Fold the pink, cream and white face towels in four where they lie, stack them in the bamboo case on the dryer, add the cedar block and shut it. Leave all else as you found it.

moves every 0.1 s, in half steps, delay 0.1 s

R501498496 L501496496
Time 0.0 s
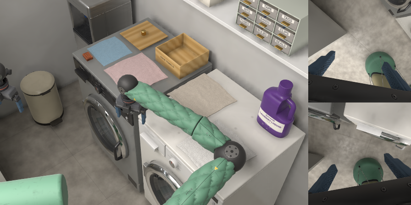C547 R468826522500600500593500464110e564788442 L332812530500600500593500464110e234795460

B502496495
B506486484
B511473469
B515460454
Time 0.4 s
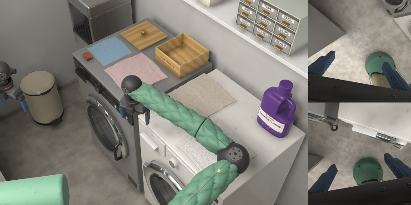C547 R475826520501600500592499461110e568788439 L339812532501600500592499461110e239794464

R511498497 B519449442
L507494496 B521444437
B521441432
B520443433
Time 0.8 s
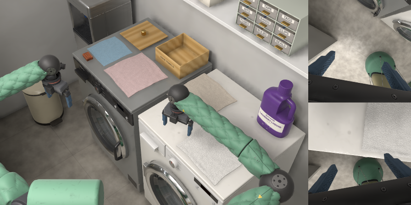C547 R526826505500600500584500446110e599788412 L394812539500600500585500447110e277793487

B519449441
B516460453
B511472466
B505486483
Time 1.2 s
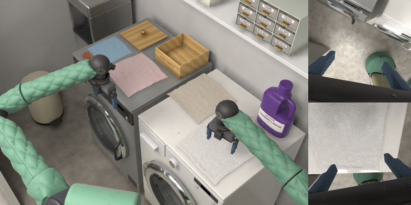C547 R567826483500600500575500434110e627788378 L442812538499600500575500434110e322795505

B503498493
B503508498
B505515497
B508522496
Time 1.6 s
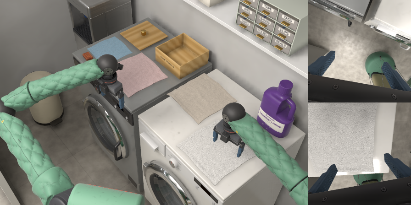C547 R570825482500600500574500432110e631787372 L446812539500600500574500432110e330795509

B510529495
B512535494
B515540492
B517546491
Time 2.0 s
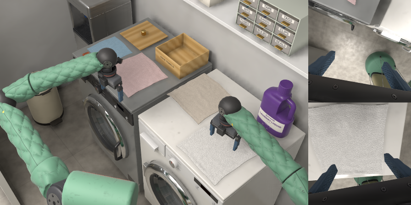C547 R567826491500600500572500431110e626788379 L444812551500600500572500431110e328795522

R501498498 B518550490
B520554489
B522557488
B522559488
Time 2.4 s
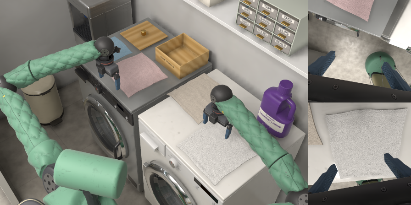C547 R561826508500600500570500429110e617788394 L440812571500600500570500429110e323795544

B523560487
B523560487
B523560487
B523561487
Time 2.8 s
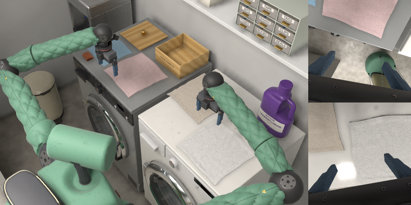C547 R555826527500600500568500426110e607788411 L436812595500600500568500426110e318795573

B522559488
B520555488
B519551489
B518548490
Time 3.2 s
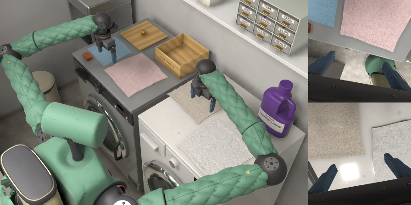C547 R549826547500600499565500424110e597788428 L434812619500600500565500424110e315795600

B517544491
B515539492
B512533493
B509526494
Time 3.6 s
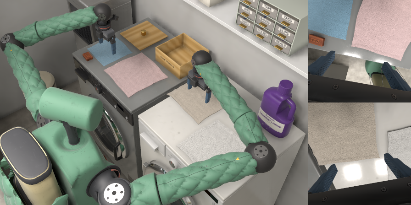C547 R546826562500600499563500422110e589788444 L432812637500600500563500422110e312794625

B507520495
B505512497
hold
hold
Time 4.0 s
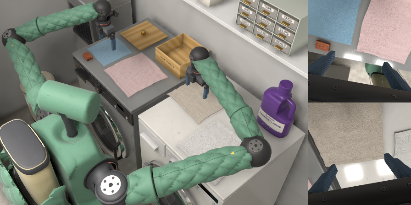C547 R545826566500600500562500422110e587788447 L432812642500600500562500422110e312794632

hold
hold
hold
hold
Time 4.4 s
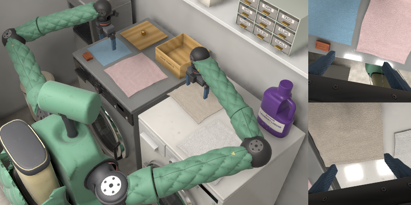C547 R545826566500600500562500422110e587788448 L432812642500600500562500422110e312795632

hold
hold
R482498503500510500500 L498500493500512500500
R461498512500522500494 L496506493500526500488e505514506
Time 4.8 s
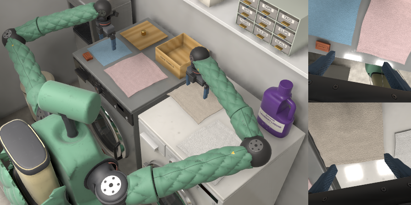C547 R545826566500600500562500421110e587788448 L432812642500600500562500421110e312795632

R429498523500540500500 L493514490500546500500
R408498529500554500477 L489520486500564500471
R387500536500564500500 L488522484500576500500
R383500536502566501483e467472584 L486522483500580500480
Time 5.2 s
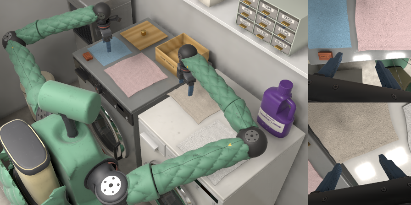C547 R529826572500600499534499406087e584785457 L430816640500600500529500404077e311799632

R380500538502570501500e459466588 L489522482500582500500
R382500538500570500483 L489522480500582500480
R380498538500570500500 L489524480500582500500
R378500539502570501483 L489526482500582500489
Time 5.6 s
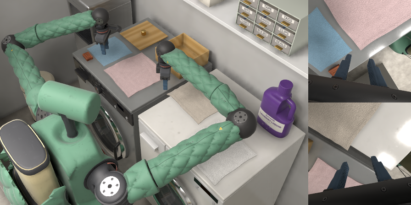C547 R505827580500600499486499401053e576777473 L428821637500600500471500404038e309804631

R380500540502570501500 L488524484500580500500
R382500538502570501492e434462589 L490520485500574500500
R385498537500568500500 L494514486501558498500
R394498534500562500500 L495508490501538498500
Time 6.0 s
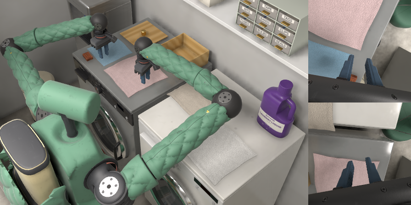C547 R477827589501600500435500424028e560766495 L426827634500600500423500437028e306809630

R420500524502546501500 L496502493500518500500
R449498516502532501500
R476498505501516502500
hold
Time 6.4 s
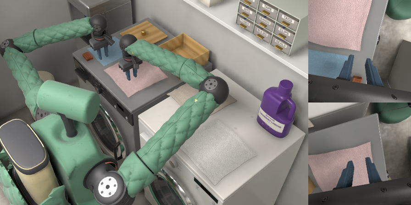C547 R465828593500600500418500442028e553763502 L425828634500600500418500443028e306809630

hold
hold
L499498498
hold
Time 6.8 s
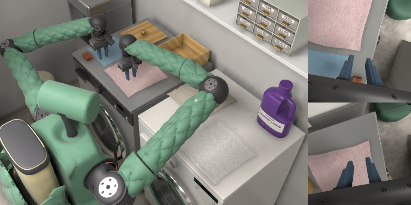C547 R464828593500600500418500443028e552763503 L425828634500600500418500443028e306809630

R499494496 L499496496
hold
R499494496 L499494496
hold
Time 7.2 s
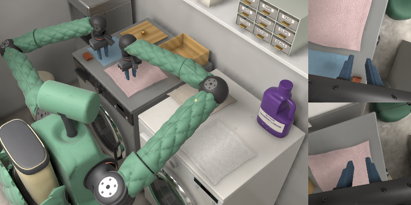C547 R464827593500600500418500443028e552763503 L425828634500600500418500443028e306809629

hold
hold
R496514493 L504514499
R491534487 L508534500
R487558481501502498500 L512556503
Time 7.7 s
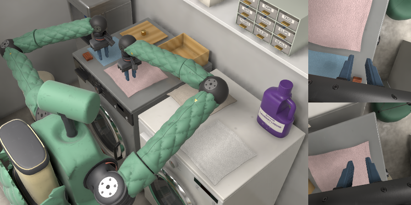C547 R463830592500600500418500443028e553763503 L426830634500600500418500443028e306809630

R483572480 L513570506
R485578481 L511576505
R489570486e501534519 L508570502
R496556493 L504556499502502501500
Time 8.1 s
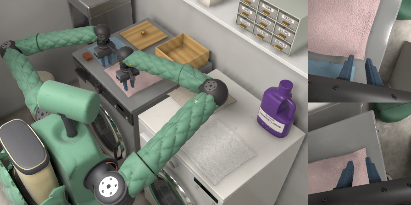C547 R461845589500600500418500443028e553769506 L428845636500600500418499443028e305812629

R497542495 L501544496
R501528496 L499528496
R501516498 L499514498
hold
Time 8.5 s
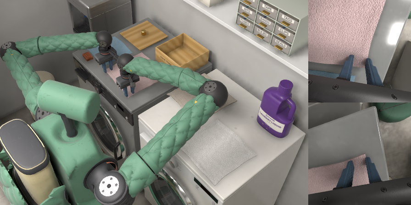C547 R460853589500600500418500443028e554773507 L428854635499600500417500444028e304813629

R499500498
hold
hold
R504500501500500500490 L504500501500500500490
R510500503500500500490 L509500505500500500490
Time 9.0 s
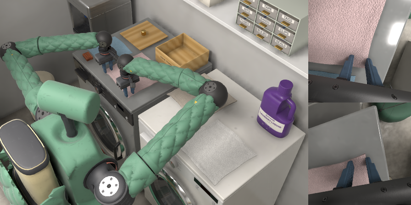C547 R461854589501600500418501443028e554774508 L429854636500600500417500444028e304813629

R511500505500500500490 L511500505500500500490
R511500505500500500491 L512500503500500500490
R508500502500500500491 L506500502500500500491
R504500499500500500491 L502500501500500500492
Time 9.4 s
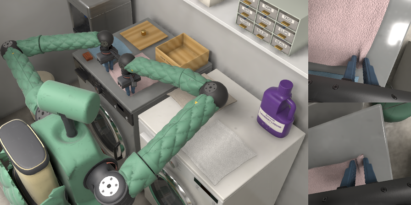C547 R462854590501600500418501443018e554774507 L431854637500600500417500444008e306812630

hold
R499500498500500500495
hold
hold
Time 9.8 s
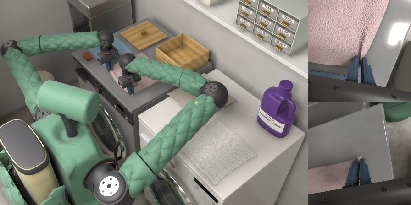C547 R463854590501600500418501443004e554774507 L431854637500600500417500444007e306812630

R506474500 L506474502
R513448506 L513448506
R525434514 L525434514500500500495
R534438520 L536436521
R548444529 L549444531
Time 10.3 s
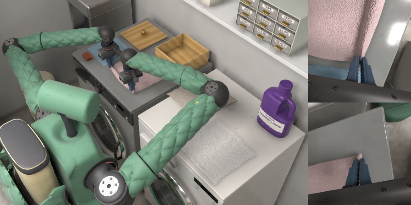C547 R465846592500600500418500443004e555771505 L433846639500600500417500444007e309808632

R556454535 L558454536e561440526
R565466542 L565466542e567438526
R568476545 L568472545e570442525
R568488545 L569488548e570456525
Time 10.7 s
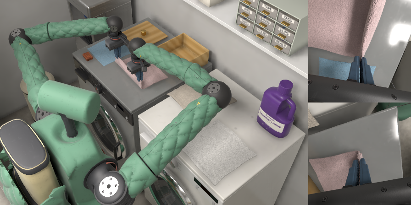C547 R476836600500600500418500443004e556769502 L445837647499600500417499444004e321796637

R569500543 L567500547e569462522
R567512543 L566512544e571466521
R562522539 L562520539e568470518
R551530534 L553530532
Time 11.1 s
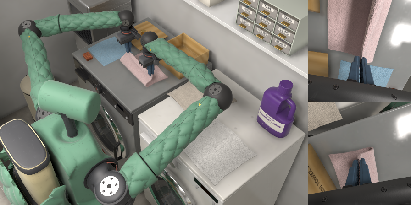C547 R491837610500600500418500443004e557772503 L459837657499600500417499444004e334788641

R540538526 L542536527
R528544517 L528544519
R518546509500500500515 L517544511501500498515
R513528506 L513528506
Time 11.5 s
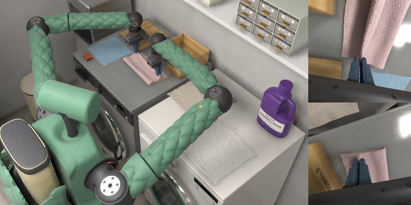C547 R500845616500600500418500443004e558778504 L468845664499600500417499444004e343786644

R511506505502500501526e494510513 L511506505502500501526
R511494505e493504510 L512494503
R512492503e494512513 L512492503
Re494514513
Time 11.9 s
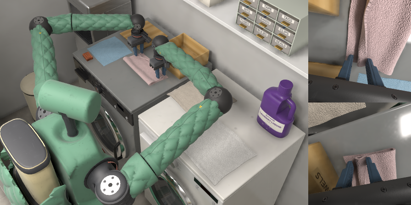C547 R502849618500600500418500443030e558780505 L471849665499600500417500444030e346786645

hold
L499496498
hold
R501496498
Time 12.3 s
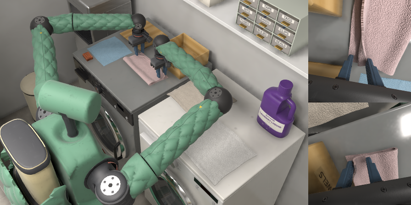C547 R503848619500600500418500443030e558780505 L472849666499600500417500444030e347786645

hold
hold
L499494498
hold
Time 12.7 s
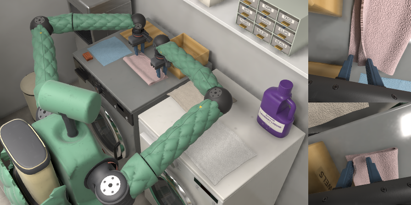C547 R503848619500600500418500443030e558780505 L472848666499600500417500444030e347786645

hold
hold
R501484498 L502484499500494500500
R505468497 L504468499501488498500
R515450484 L503450497501476498500e511482499
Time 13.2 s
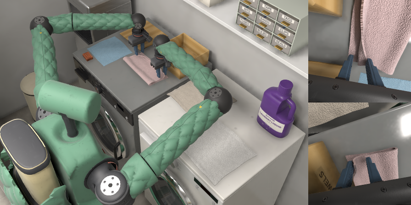C547 R503848619500600500418500443030e558780505 L472848666499600500418500442030e347786645

R525444464 L499444496500462500500e513476498
R540452435 L495450490500448500500e507484498
R553468411 L490462485500438500504e501492498
R563476398 L484470483500430500500e497494497
